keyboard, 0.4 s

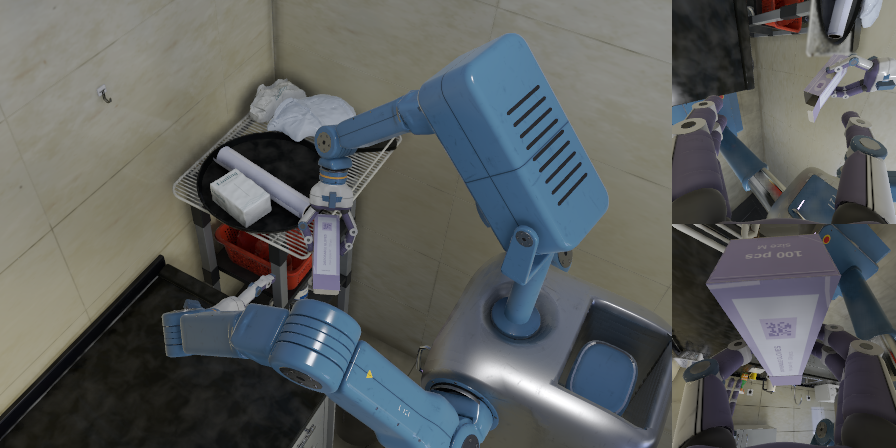R 15 1197 983, -6 86 -50, 100 7 0, 51, tips 0 -36 145, 12 32 146, -12 32 147. L -124 1141 764, 39 68 62, 37 -73 58, 126, tips 0 75 145, 12 -74 147, -12 -74 147. Camera 2338, 2 75 66, 100 -3 0

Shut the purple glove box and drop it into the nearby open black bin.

R> a12 f21 s26 k6 e25 l2 x15 L> d19 f41 w25 i2 l1
